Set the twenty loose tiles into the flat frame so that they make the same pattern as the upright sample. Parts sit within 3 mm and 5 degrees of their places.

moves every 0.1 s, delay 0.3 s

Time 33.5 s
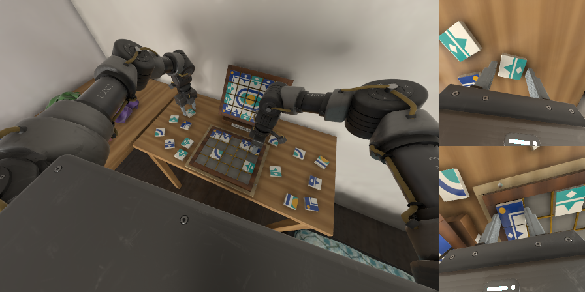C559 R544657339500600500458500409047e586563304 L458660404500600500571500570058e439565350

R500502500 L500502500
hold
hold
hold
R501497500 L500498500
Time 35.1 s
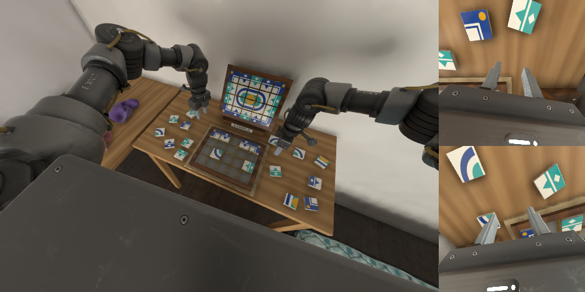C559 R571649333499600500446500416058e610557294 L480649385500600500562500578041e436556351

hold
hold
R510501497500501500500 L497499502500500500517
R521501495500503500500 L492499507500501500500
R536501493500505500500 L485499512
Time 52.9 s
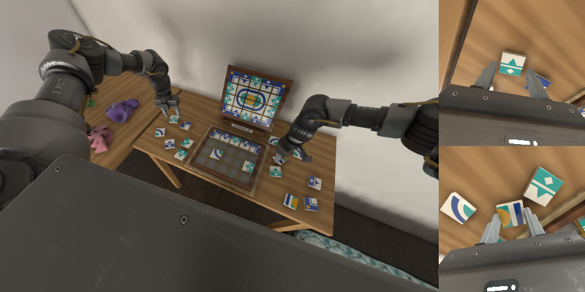C559 R571656326500600500417500444047e613562292 L436656392500600499600500493058e410557346

R441490499500485500500e457489520
R440495499500485500500e453492519
R440499499500485501500e451494518
R440501499500485501500
R440501499500485500500
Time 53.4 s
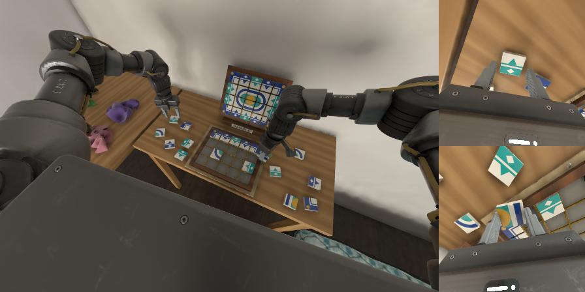C559 R546650326500600500431500427047e595558301 L436656392500600499600499493058e410557346

R442502499500486500500
R449505500500487500500
R460509500500490500500
R475510500501494500500
R486509499501497501500
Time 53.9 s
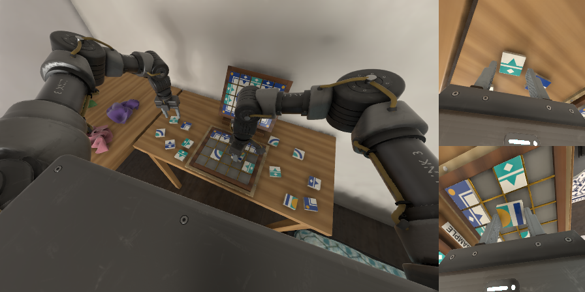C559 R517651326500600499451500413047e569560307 L436657392501600499600499493058e410557345

R495506500
R499503500500499500500
hold
hold
hold
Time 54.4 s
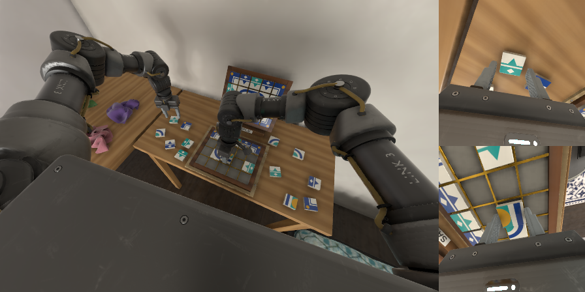C559 R509654326500600500457500410047e561562307 L436657392500600499600500493058e410557346

R500505501 L500507500
R499509501 L500512500
R499511501 L500515500
R500510500 L500512500
R500507499 L501508499
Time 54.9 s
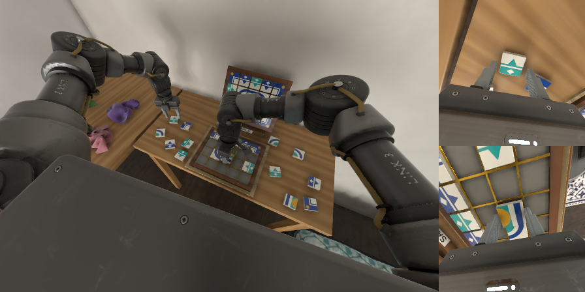C559 R509656326500600500457500410047e561563307 L436659392500600499600499493058e410559346

R501505499500500500511 L501505500501500500483
hold
hold
hold
hold
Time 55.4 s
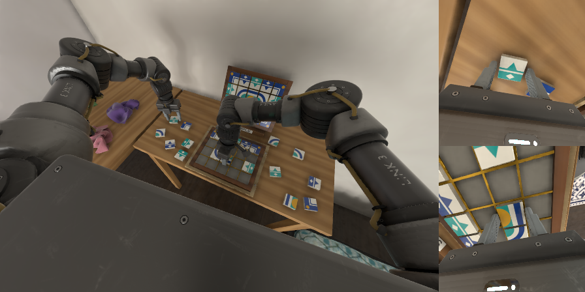C559 R509659326500600500457500410058e560565306 L436663392500600500600500493054e411561346

hold
R500500500 L500500500
R501494499 L501494499
R504487498500499500500e508483501 L504486496
R514482492500498500500e519477501 L512481487500502500500
R526481484500497500500 L521480475499504500500
R542487475500497500500 L533481462499505500500
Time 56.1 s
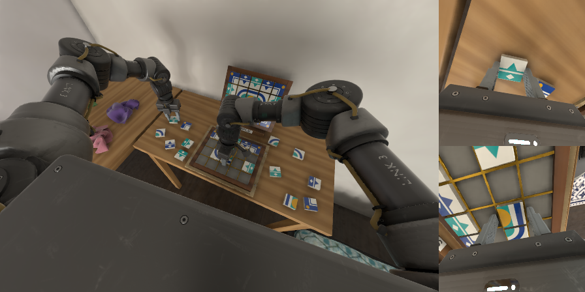C559 R510657326500600500457500410058e561563306 L436661391500600500600500493047e410559345

R552495469500496500500 L543485453500506500500
R558500466500495501500 L548489448500507500500
R558501466499494501500 L547494447499507500500
R558502465499494500500e559489482 L547498447499507500500e520492507
R557502465499495499500 L546501447499507500500
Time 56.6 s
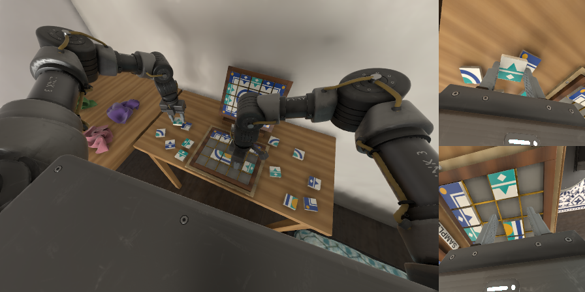C559 R527651316500600501462501407058e584558304 L451652375500600501599500485047e408554345

R557501465500495499500 L547501447499508500500
R557501466500495500500 L546501447499508500500
R557502466499495500500 L547501448500507500500
R559503465499495500500e556493458 L547502446500507500500e555499507
R557506465500495500500e554494453 L547501447500507500500e561497504
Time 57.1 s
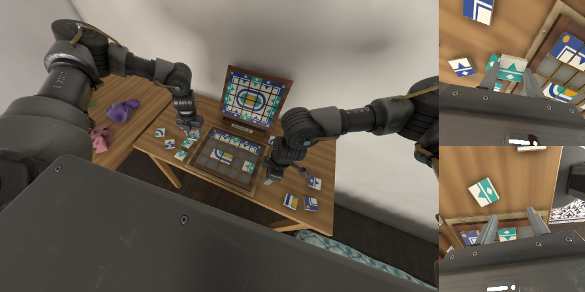C559 R555650298500600501471501404058e613556293 L474650349500600500596500472047e422553349

R556510466500495500500 L545502448499507500500
R548512470499495500500 L539505455499506500500
R539512476499496499500 L531509464500505500500
R525511485 L520510477500503500500
R513509492500499499500 L511509488
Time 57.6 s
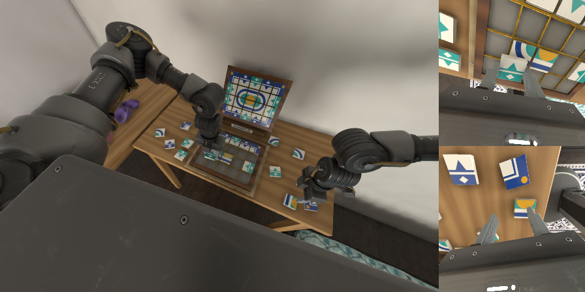C559 R583652281499600500480500402058e639558268 L496650323500600500592500461047e452556350

R505506497 L504506496
hold
L500502500500501500500
hold
hold
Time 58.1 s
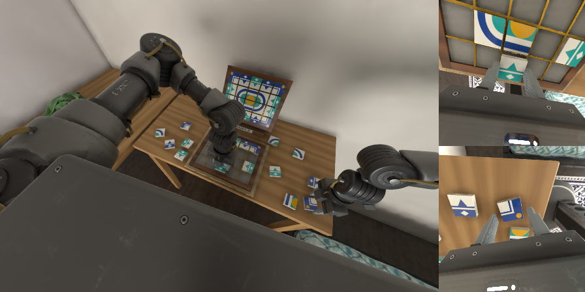C559 R593656275500600500483500401058e644561260 L504654314500600500591500458047e461560348

hold
hold
hold
L499500500
hold
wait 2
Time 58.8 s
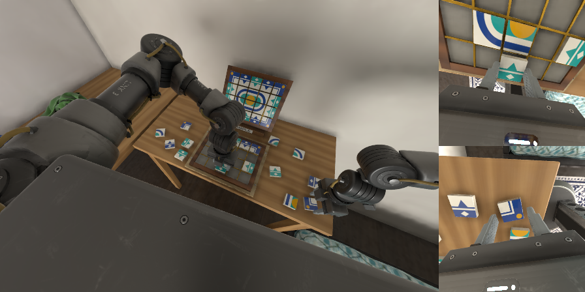C559 R593656275500600500483500401058e644560260 L503654314500600500590500457047e461560348

R499507501 L500506500
R499512502 L501510500
R499514501 L501512500
R500512500 L501510500
R500509500 L500507500
R500506500500500501483 L500505500500500499511
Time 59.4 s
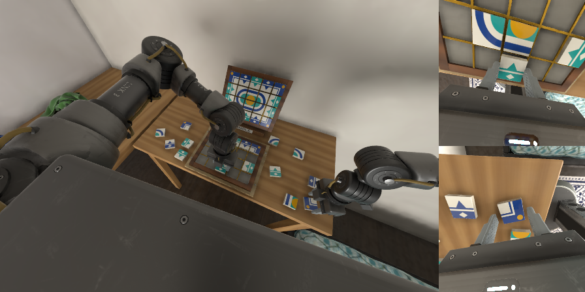C559 R592659276500600500483500401058e644563261 L503657314500600500590500457047e461562348

hold
R500502500 L499502500500500500500
hold
R500500500 L500500500
R499494501500499500500 L499494500
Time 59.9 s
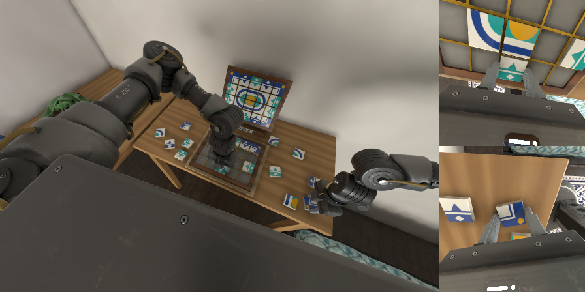C559 R593662276499600500483500401047e644565260 L504658314500600500590500457058e461564348

R495487502500497500500 L497487501
R484482506500491500500 L488482504
R471480511500484499500e478479535 L478481508500501500500
R456482519500476499500e463480551 L466488513
R445485524500469500500e452481557 L457495517500502500500
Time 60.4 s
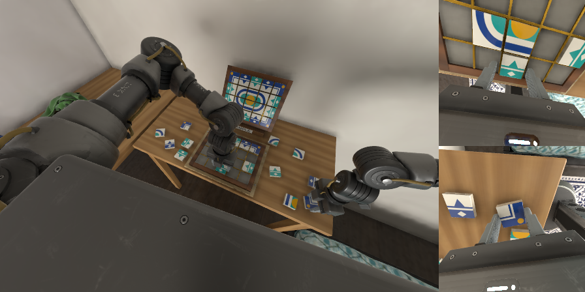C559 R590657277499600500488500401047e642562263 L501654315500600500590500457058e458560349

R439491525500465500500e443487557 L452501518
R439493525500465500500e441489550 L453500518500502500500e444489499
R439499524500466500500e440493542 L453502517e441491496
R439500525500466501500e440493535 L453502517500501500500e441490492
R439501525500465501500 L453506517500501500500
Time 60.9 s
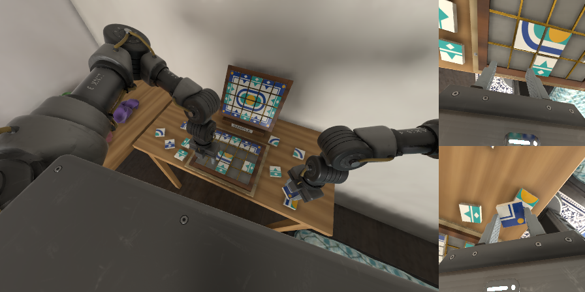C559 R565650287500600500539500408047e619556288 L482650322500600500589500455058e436555350

R441501524500466500500 L455510517500502500500
R448506521501471500500 L460512515
R458509517501477501500 L468512512
R474510511500485501500 L480511507
R487509506500491501500 L490509504
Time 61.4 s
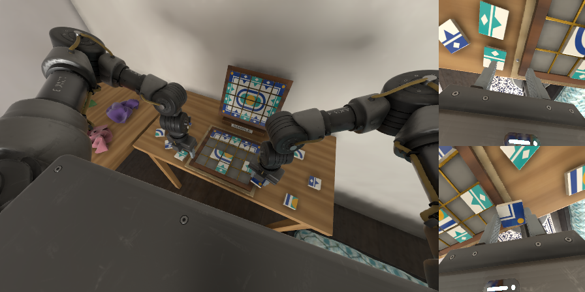C559 R535650299501600499583499444047e590557303 L459653331500600500588499452058e408556345

R496506502 L497505502
R499503501
hold
hold
L500501500500501500500
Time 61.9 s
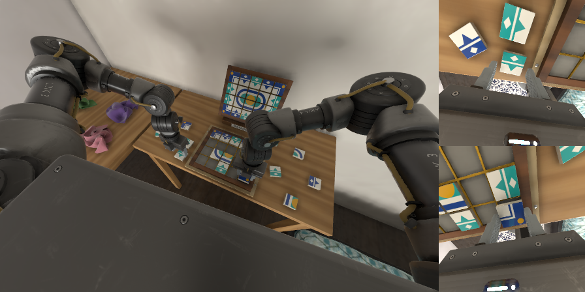C559 R528654303500600499590500457047e582560305 L453656333500600500588500452058e401558342

hold
hold
hold
R500506500 L501507500
R500510500501499499500 L501513500
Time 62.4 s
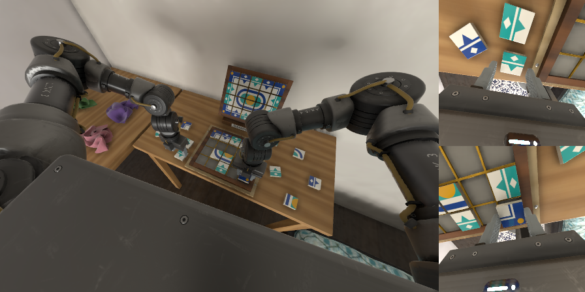C559 R528654303500600499590500457047e582560305 L453656333500600500588500452058e401558342

R500511500 L501515499
R500509500500500500500 L500512500
R500507499 L500508500
R500505499500500500511 L501506500500500500483
R500503500
hold
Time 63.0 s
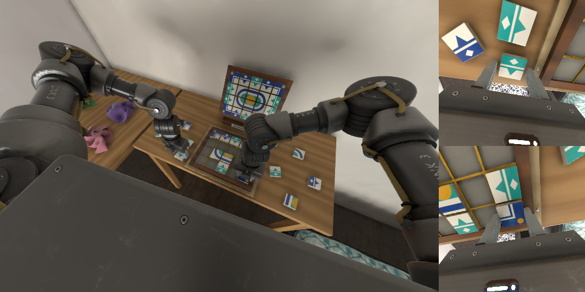C559 R528657303500600500590500457047e582563305 L454661333500600500588500452058e402562342

hold
R500500500 L500500500
R501494499500499500500 L500494500500499500500
R504487498500497500500 L502487500500497500500
R511482494500490500500e511474499 L507481501500489500500
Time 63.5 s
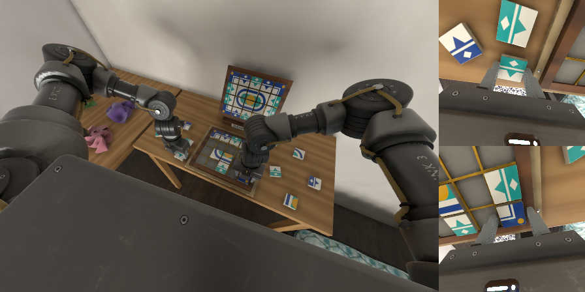C559 R528658303500600500591500458058e581563305 L454662333500600500588500452047e403562342

R520481489500482500500 L514480501500480500500
R531488484500471500500 L522482503500469500500e521480508
R539496480500463500500 L527485504500461501500
R543501478499460500500 L530490505500457501500
R544501477499459500500 L530495504500456500500
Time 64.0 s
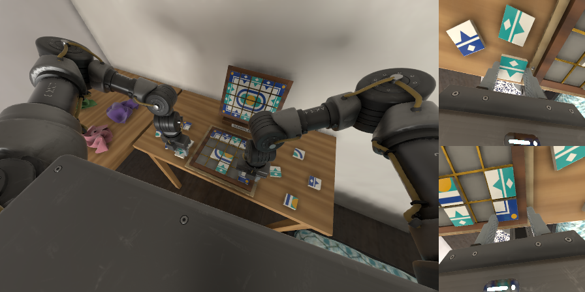C559 R533651300500600500597500474058e589555303 L458654334501600500595499469047e406557344

R543501477500459500500 L529498504500456500500
R542502477500458500500 L529500504500455500500e529495507
R543506477500458500500 L530501504500455500500e531495506
R542510478500460500500 L529502504500457500500
R537512480499464500500 L526505504500463500500
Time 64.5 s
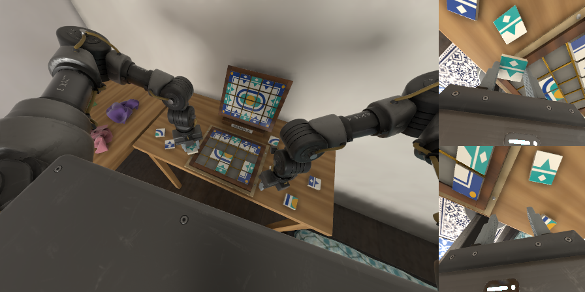C559 R554650289500600501591500542058e609554295 L472650336500600500591500542047e421555348

R528512485499472500500 L520509503500471500500
R518511490500481500500e519501484 L512511502501480499500
R510509495500490499500 L506509501501488499500
R504506498500495499500 L502506500
hold
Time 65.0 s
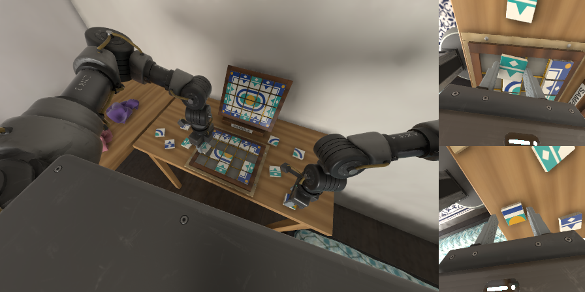C559 R571654279500600500551500586058e626559283 L484652338499600500549500587047e431558350

hold
hold
R500507499500501500500 L501505499
R500512499 L501510499
R500514500 L500512500499499500500
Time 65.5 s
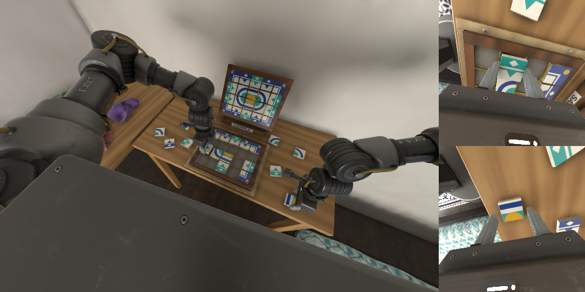C559 R573654278500600500546500589058e626558282 L485652338500600500543499590047e432558350

R500512500 L500510501
R500509500 L500507500500500500500
R500506500500500501483 L500505499500500500511
L500503499500500500500
L500502500
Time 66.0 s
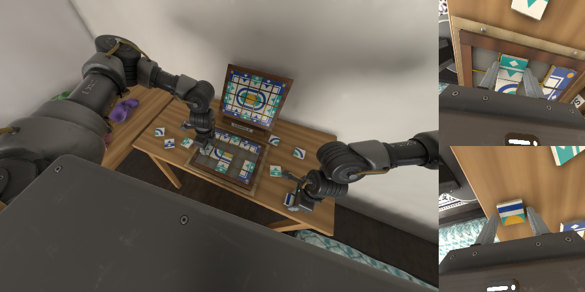C559 R573659278500600500546500589058e626563282 L485656337500600500542500591047e432562350

hold
hold
hold
R500500500 L500500500
R499494501500501500500 L499494500500501500500
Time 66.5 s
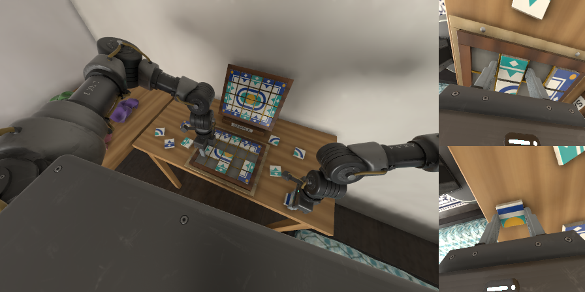C559 R573660278499600500546500589047e627563281 L485657337500600500542500591058e433562350

R496487504500503500500 L497487501500502500500
R488482512500509499500 L491481502500505500500
R479481521500516499500 L483481504500510500500
R467482533500524500500 L473487507500515500500
R458485542500530500500e460475528 L465495509500519500500
R454490547500534500500e454481528 L462500509500521500500
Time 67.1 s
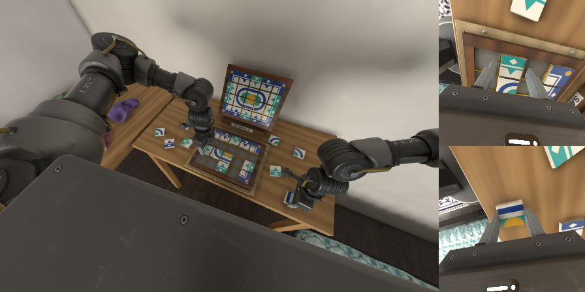C559 R570655281500600500553500585047e622557286 L483651338500600500547500588058e428557350

R453494547500535500500e453487525 L462501509500522500500
R453499547501535500500 L462501509500522500500
R454500547501534500500 L463501509500522500500
R454501547501534500500 L462501509500522500500e466491485
R454501547501535500500 L462502509500522500500
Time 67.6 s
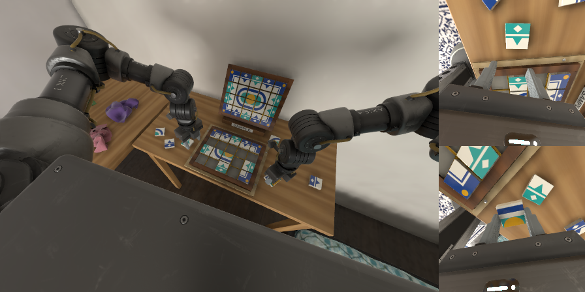C559 R550648302500600499589500545047e600552299 L466648342500600500574500568058e410554345

R454501547501535500500 L462505509500521500500
R455502545501534500500 L463508509501521500500
R461505539501529500500 L468511508501518500500
R470509532501523500500 L475512506500515501500
R481511521501515500500 L484511504500510501500
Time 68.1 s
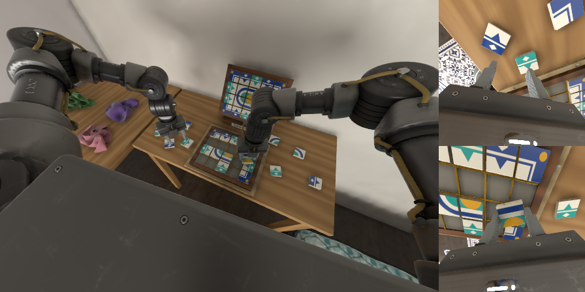C559 R527648326500600500599500486047e575556306 L447649347500600500593500536058e392554338

R491510512501509500500 L492508503500506500500
R498507505 L497505501
hold
hold
R500501500 L500501500
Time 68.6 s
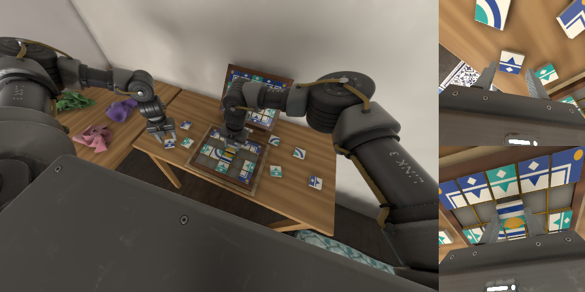C559 R515652338500600500590500457047e561561307 L437654350500600500599500517058e387556334

hold
R500503500 L500504500
R500507500 L500510500
R500511500 L501513499
R499511501500499501500 L500513499
R499509501 L500511500
